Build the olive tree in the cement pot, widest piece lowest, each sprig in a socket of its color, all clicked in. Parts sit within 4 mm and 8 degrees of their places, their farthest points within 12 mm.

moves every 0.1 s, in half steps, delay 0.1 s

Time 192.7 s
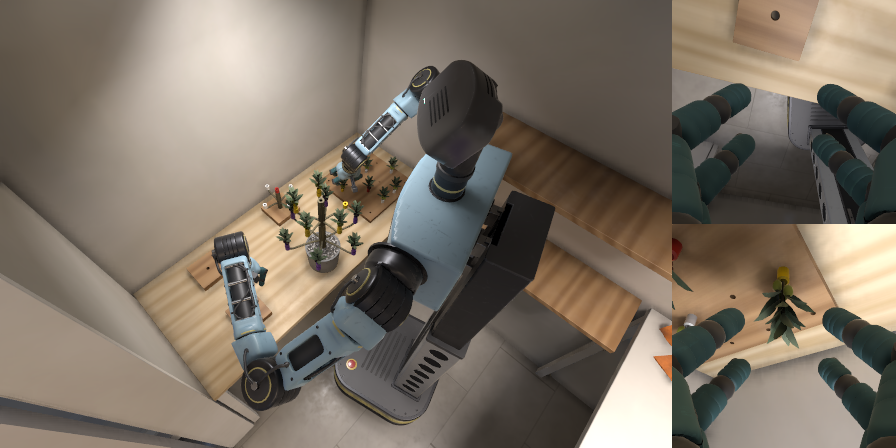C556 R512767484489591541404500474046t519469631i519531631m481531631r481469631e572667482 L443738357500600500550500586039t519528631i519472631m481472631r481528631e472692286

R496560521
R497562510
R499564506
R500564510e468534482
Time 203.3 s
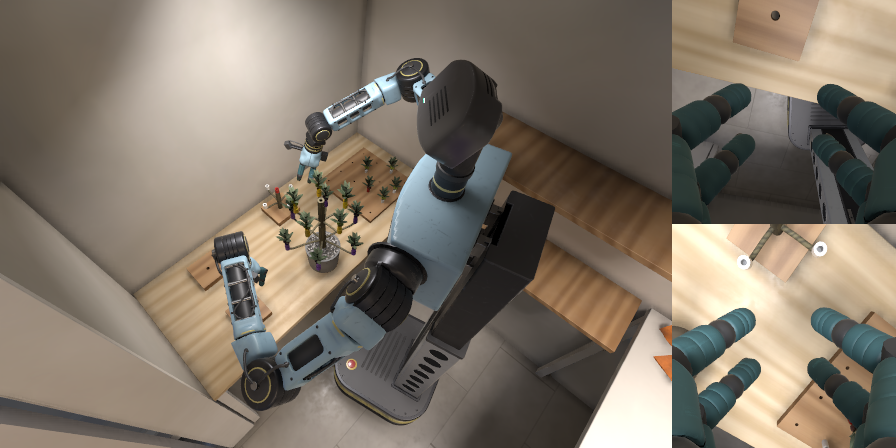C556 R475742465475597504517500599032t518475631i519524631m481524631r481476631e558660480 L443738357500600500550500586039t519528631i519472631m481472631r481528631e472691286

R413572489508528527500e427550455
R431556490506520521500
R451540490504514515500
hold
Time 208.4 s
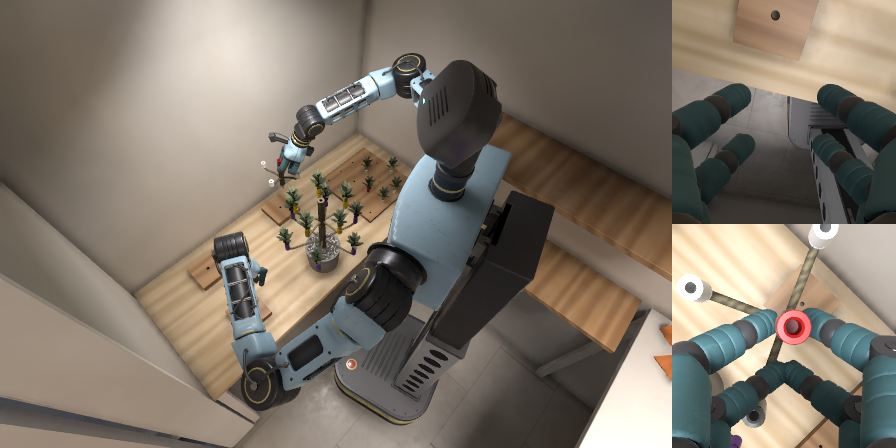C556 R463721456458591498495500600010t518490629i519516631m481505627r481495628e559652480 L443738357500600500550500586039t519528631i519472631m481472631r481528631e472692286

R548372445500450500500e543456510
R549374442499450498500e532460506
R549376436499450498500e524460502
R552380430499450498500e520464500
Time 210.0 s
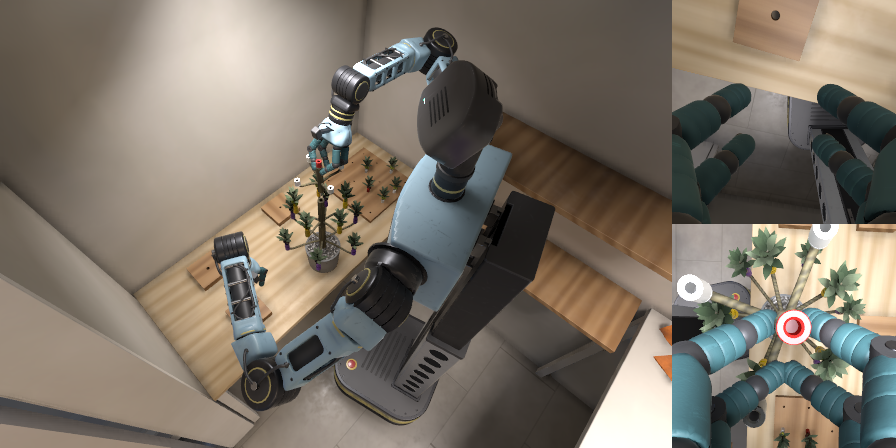C556 R496679415472591469425500566010t518490630i519516631m481505627r481495628e569638481 L443738357500600500550500586039t519528631i519472631m481472631r481528631e472692286

hold
hold
hold
R502506496501502502500
R502512493504504502500
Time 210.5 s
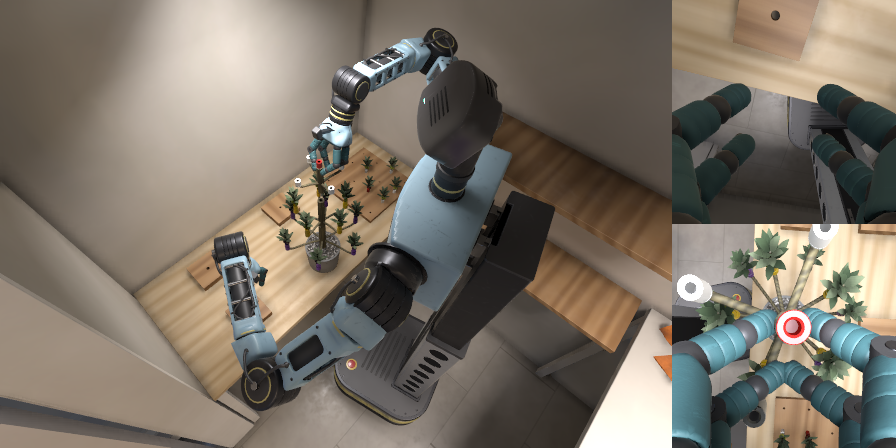C556 R496679415472590468425500566010t518490630i519516631m481505627r481495628e569639481 L443738357500600500550500586039t519528631i519472631m481472631r481528631e472692286

R504516492505506504500
R505516491506508505500
R504512492
hold
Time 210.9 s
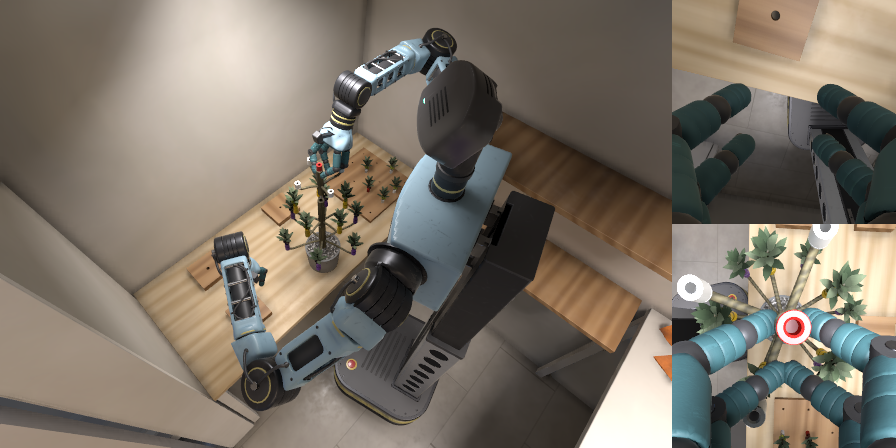C556 R496681414470591471427497568010t518490630i519516631m481505627r481495628e569639481 L443738357500600500550500586039t519528631i519472631m481472631r481528631e472692286

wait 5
R503500500
hold
hold
R503502500
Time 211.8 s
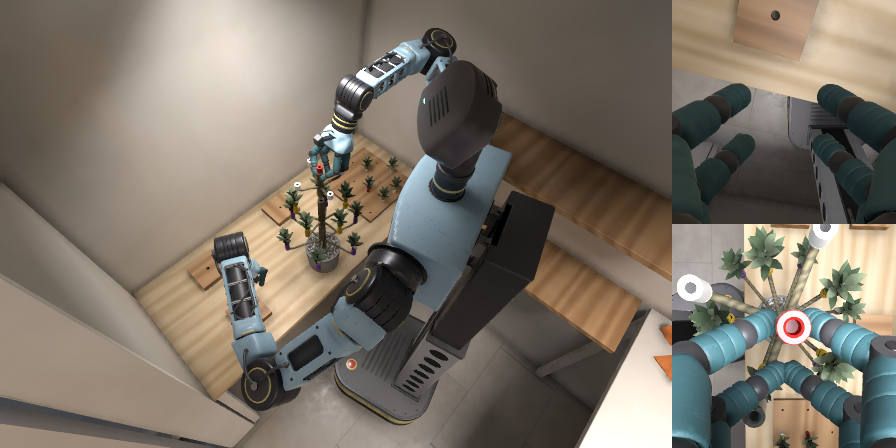C556 R496682414468591472428496569010t518490630i519516631m481505627r481495628e569639481 L443738357500600500550500586039t519528631i519472631m481472631r481528631e472692286

R501504502
R501508502
R503510500
R502512499
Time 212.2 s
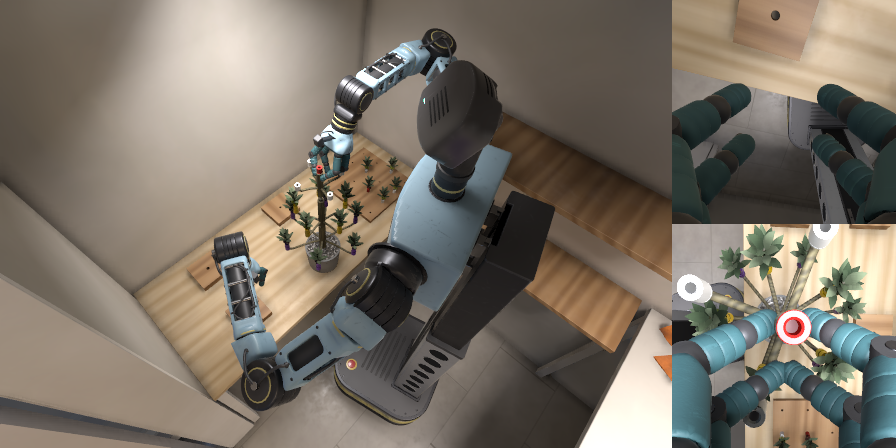C556 R496683414468591472428496569010t518490630i519516631m481505627r481495628e569639481 L443738357500600500550500586039t519528631i519472631m481472631r481528631e472692286

R503512498
R503510498
hold
R503502500
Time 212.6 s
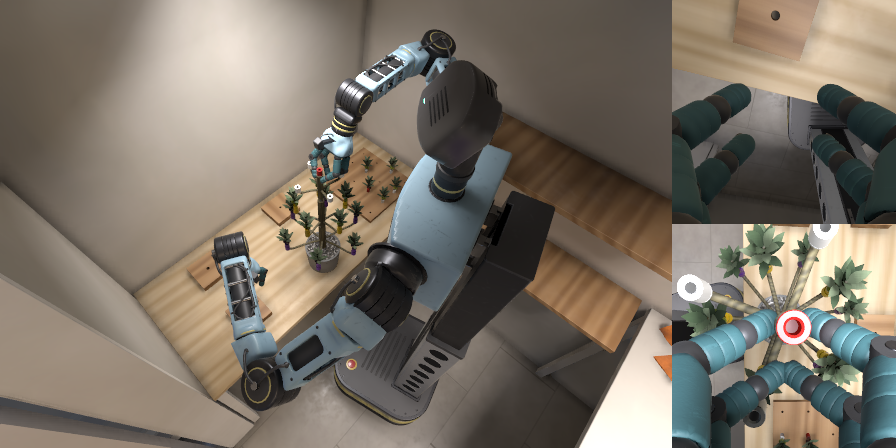C556 R496685414468591472428496569010t518490630i519516631m481505627r481495628e569640481 L443738357500600500550500586039t519528631i519472631m481472631r481528631e472692286

Rt500527484i500455465
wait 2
R502512499
R502524499
R502530499
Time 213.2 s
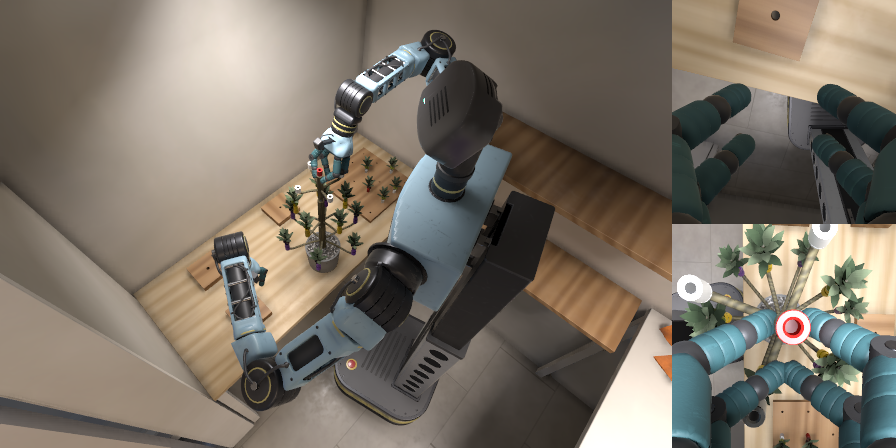C556 R496686414468591472428496569010t518490630i519516631m481505627r481495628e569641482 L443738357500600500550500586039t519528631i519472631m481472631r481528631e472692286

R504530499
R504528499
R504532499e497504500
Rt500529482i500457468
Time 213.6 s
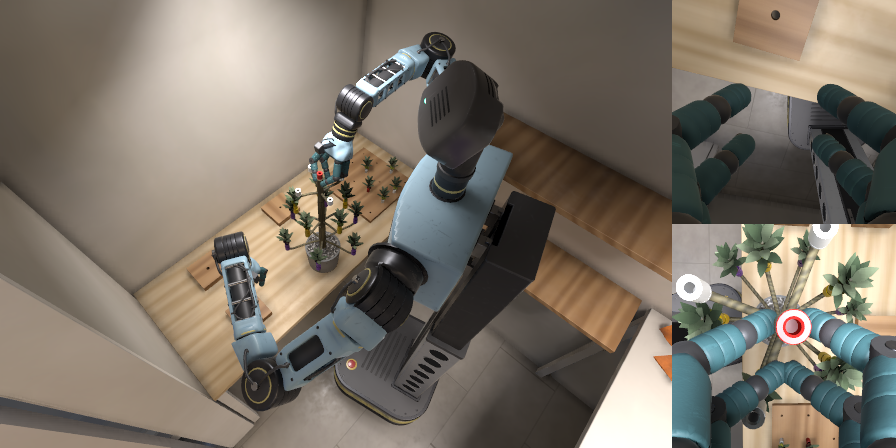C556 R496689414467590472428495569010t519490629i519516630m481505627r481495628e569642482 L443738356500600500550500586039t519528631i519472631m481472631r481528631e472691286

hold
R501518502
R501506502
R501498502
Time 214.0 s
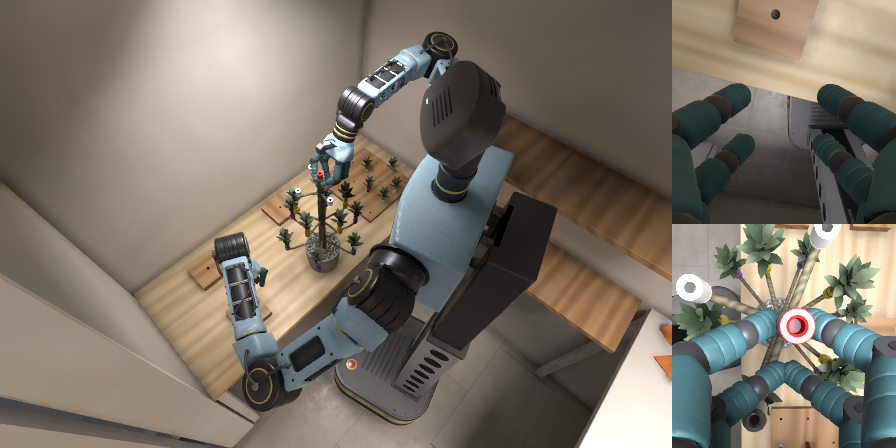C556 R496689414466590472428494569010t519491629i519517630m481505627r481495628e570641482 L443738356500600500550500586039t519528631i519472631m481472631r481528631e472692287

R501490502
hold
R503492500
hold
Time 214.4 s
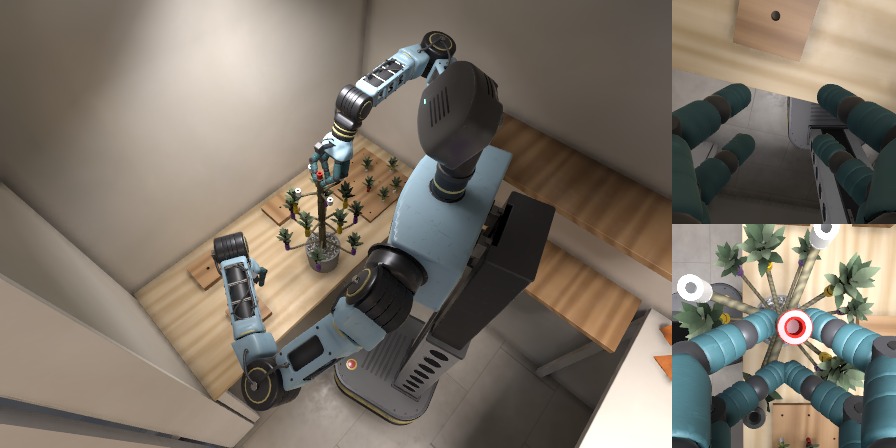C556 R496689414468591472427496569010t518490629i519517630m481505627r481495628e569641482 L443738357500600500550500586039t519528631i519472631m481472631r481528631e472692286

hold
R503496500498502497500t500522487i500465479m500474481r500527481
R503498500494502495500t500508497i500487495m500490495r500510495
Rt500499500i500501500m500501500r500499500
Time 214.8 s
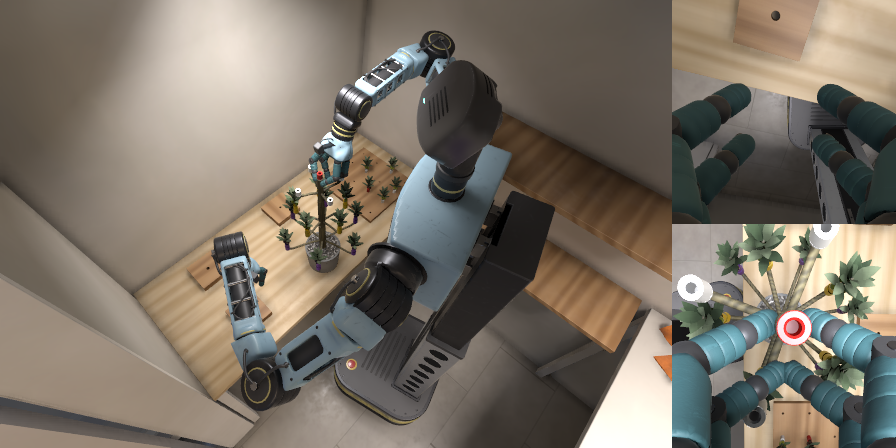C556 R496688414469591472428497569010t518490629i519517630m481505627r481495628e568641482 L443738357500600500550500586039t519528631i519472631m481472631r481528631e472691286

R501500502495500496500t500497500i500503500m500503500r500497500
Rt500495500i500505500m500505500r500495500
R503498500t500486500i500513500m500515502r500484502
R506486501500500500500t500484500i500511500m500516502r500484502
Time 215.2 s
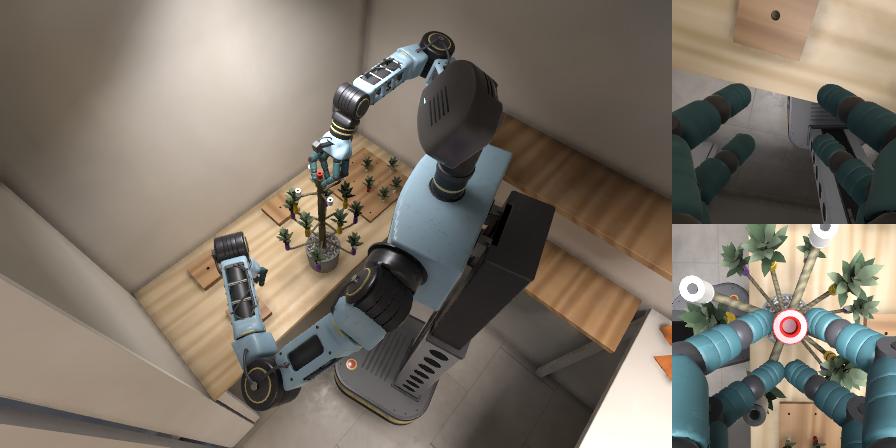C556 R496688414471591470428500569017t518486630i519520631m481508628r481492628e568641482 L443738357500600500550500586039t519528631i519472631m481472631r481528631e472691286

R509470505t500492501i500503500m500512502r500488502
R515446509t500492501i500505501m500514502r500487502
R517432515i500502500r500490501
R517442522502500499500
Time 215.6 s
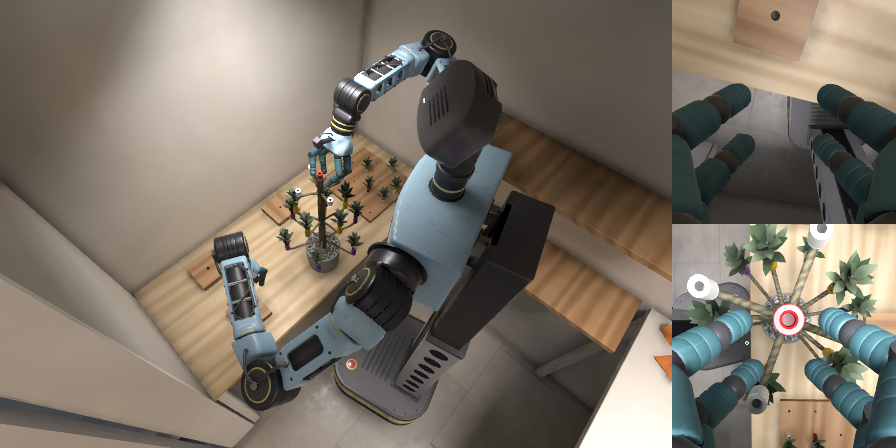C556 R496685415471591470428500569039t518473631i519528631m481523630r481477630e570640482 L443738357500600500550500586039t519528631i519472631m481472631r481528631e472691286

R516468531503502498500
R515506552507504492500r500498500
R517538575511508489500
R523562596515510483500
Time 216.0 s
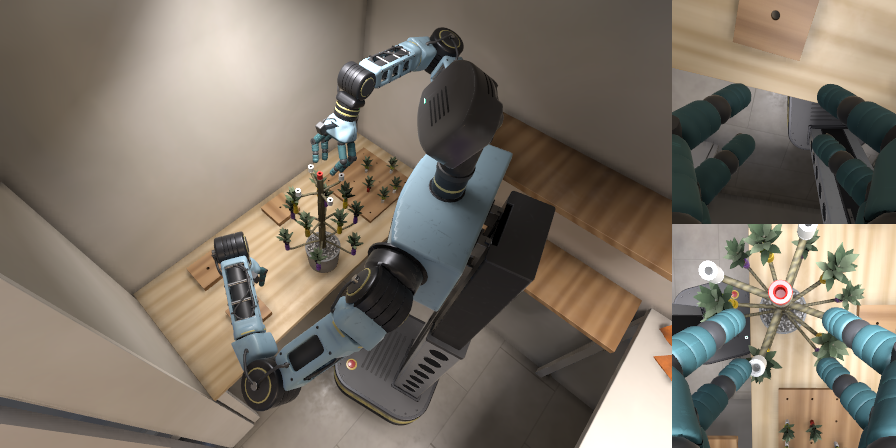C556 R499678420472592471428500570045t518469631i519531631m481530631r481470631e574639482 L443738357500600500550500586039t519528631i519472631m481472631r481528631e472691286

R528574608518512481500e542522505
R531578612518512478500
R532580614520514477500
R535580614520514477500
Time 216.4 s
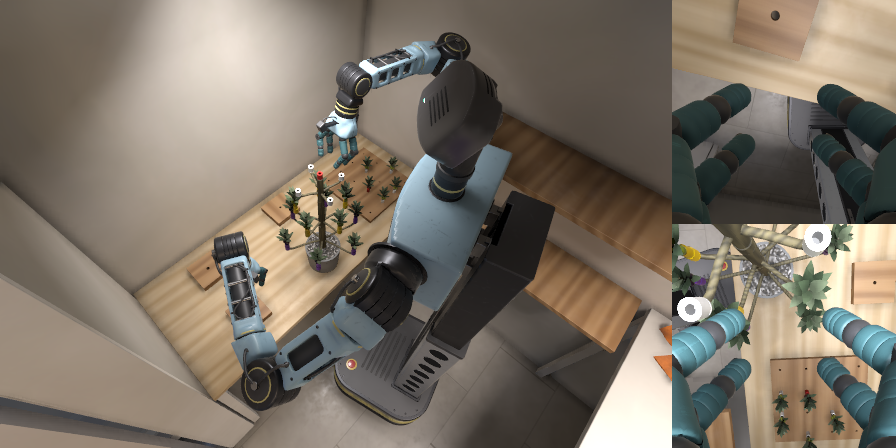C556 R502690438480596482433500574046t518469631i519531631m481531631r481469631e582644483 L443738357500600500550500586039t519528631i519472631m481472631r481528631e472692286

R540582613522514476500
R543582611522514473500
R547582610522516473500
R550584608522516473500
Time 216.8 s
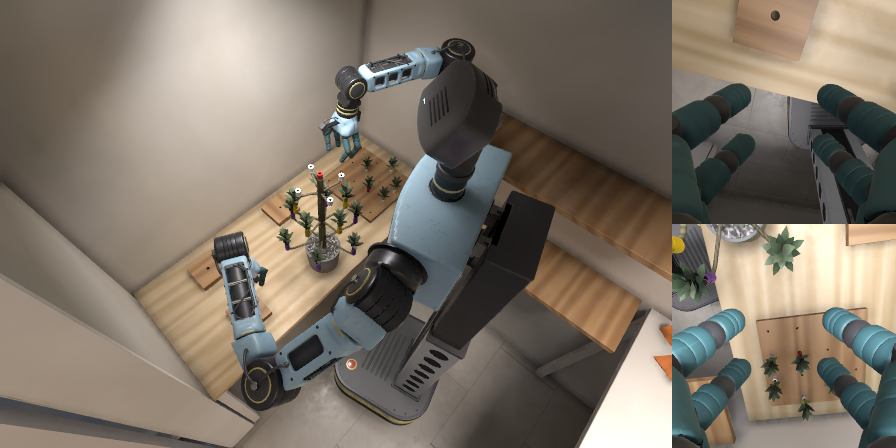C556 R507702454491599492438501579046t518469631i519531631m481531631r481469631e585647484 L443738357500600500550500586039t519528631i519472631m481472631r481528631e472692286

R555584604521516471500e507512499
R560586600521516471500
R565586597521516471500
R569588593519514473500
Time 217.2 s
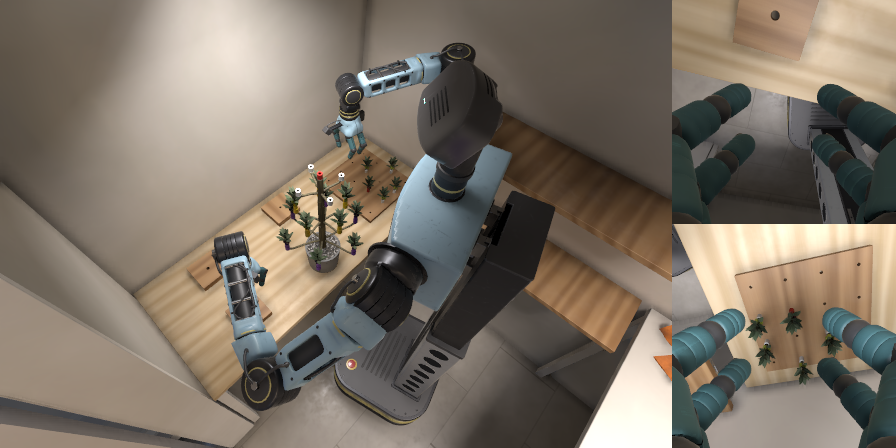C556 R515715472506600502446501584046t518469631i519531631m481531631r481469631e587650484 L443738357500600500550500586039t519528631i519472631m481472631r481528631e472692286

R574588587518514471500
R578590581516514472500
R580594577516514472500
R582596573515512473500
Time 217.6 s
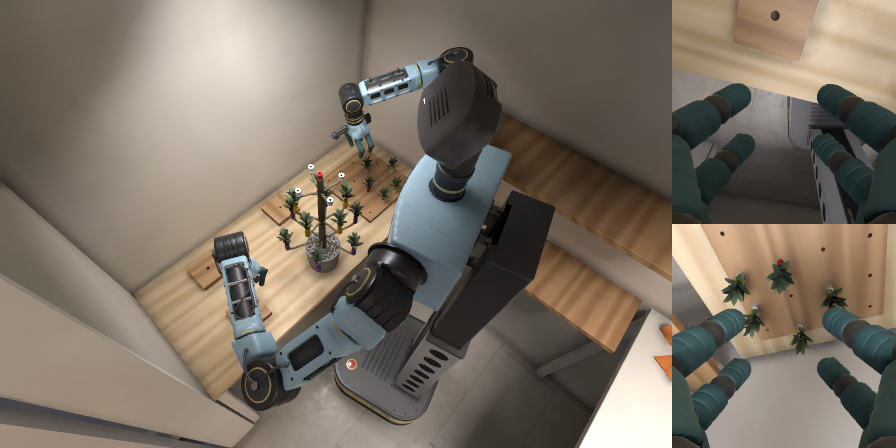C556 R526729486521597510453501588046t518469631i519531631m481531631r481469631e588653484 L443738357500600500550500586039t519528631i519472631m481472631r481528631e472692286

R582598570514512476500
R583600568511510481500e487526500
R579602566509506485500e489526499
R573598562505504491500e484524499
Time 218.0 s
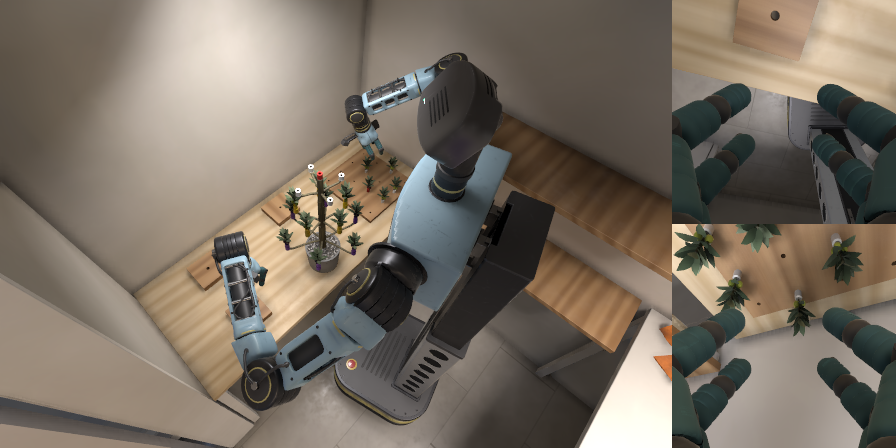C556 R540747500536592515460501592046t518469631i519531631m481531631r481469631e586658484 L443738357500600500550500586039t519528631i519472631m481472631r481528631e472691286

R564588557
R549568543
R533548530
R521528517
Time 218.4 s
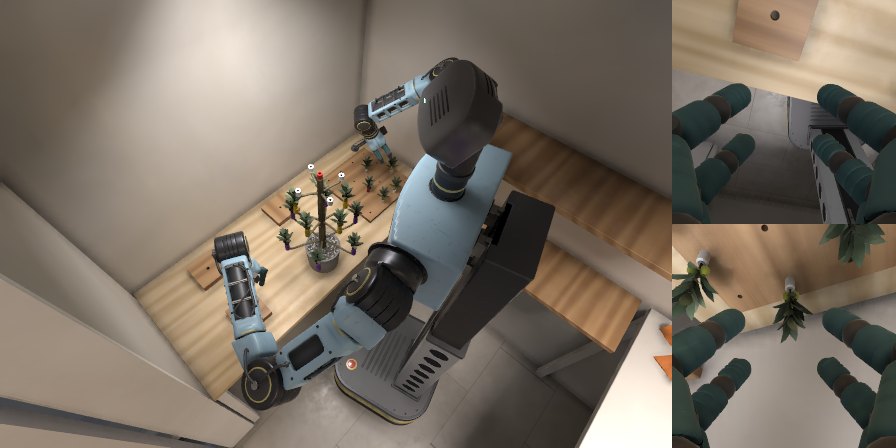C556 R550760509539590516461501592046t518469631i519531631m481531631r481469631e585662483 L443738357500600500550500586039t519528631i519472631m481472631r481528631e472692286

hold
hold
hold
hold
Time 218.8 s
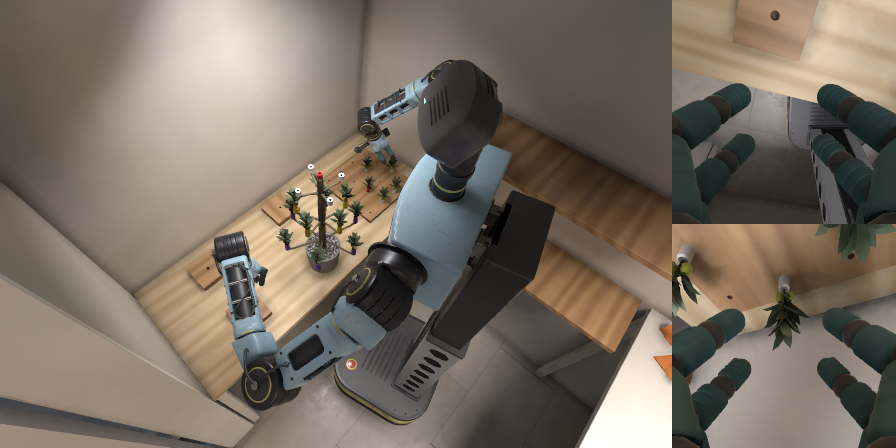C556 R552763510539591517461500592046t518469631i519531631m481531631r481469631e585662483 L443738357500600500550500586039t519528631i519472631m481472631r481528631e472692286

hold
hold
R498498497
hold
hold
R500498497
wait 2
